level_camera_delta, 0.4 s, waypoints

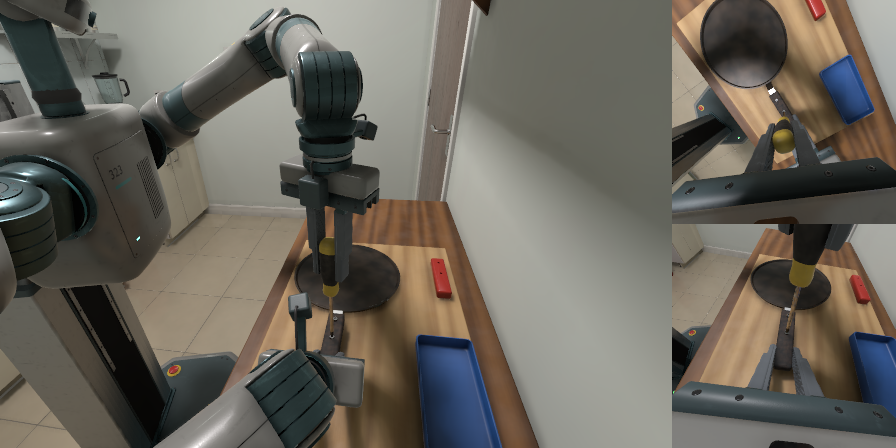R -24 456 346, 10 71 70, 99 0 -15, 29. L -15 296 389, -1 100 0, 85 1 -52, 29. Base. Camera 505, -1 49 87, 100 2 0

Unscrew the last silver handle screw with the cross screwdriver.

R500500499499500500471 L500495500500512500471 B500500500
